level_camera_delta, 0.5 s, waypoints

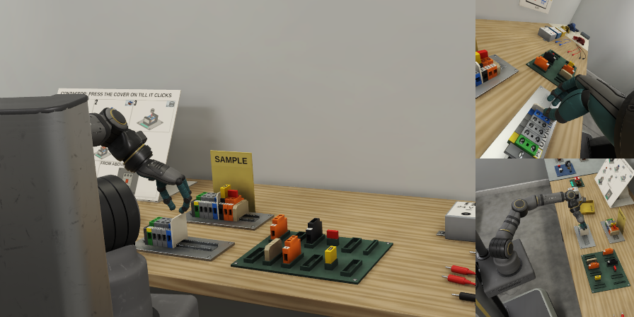R -158 462 1499, 14 96 23, 88 -1 -48, 14, tips 13 26 104, 20 53 106, 5 53 105. Base. Camera 555, -2 24 97, 100 7 0

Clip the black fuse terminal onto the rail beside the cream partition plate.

R500500500500500500539t500466499i495535499m500484463 B500500500
